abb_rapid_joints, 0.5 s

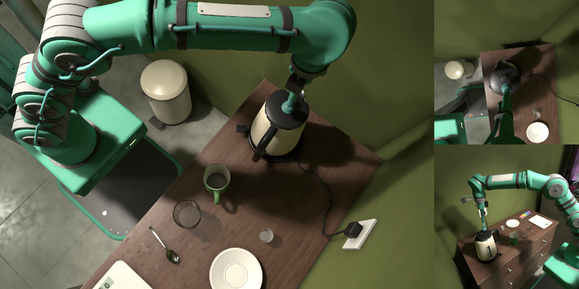R joints -39 31 0 63 -28 101 95, 539 417 257, 0 7 -100, 100 5 0, 40. Torso joints 497. Camera 615 43 952, -21 25 -95, 77 63 0
MoveAbsJ [-39.4,30.6,-0.2,63.4,-27.7,100.6,95.2], vmax, fine, tool0;
g_MoveTo 40.0;
Set_torso [496.6];

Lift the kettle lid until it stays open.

MoveAbsJ [-39.5,29.2,1.5,66.2,-26.0,96.7,96.9], vmax, fine, tool0;
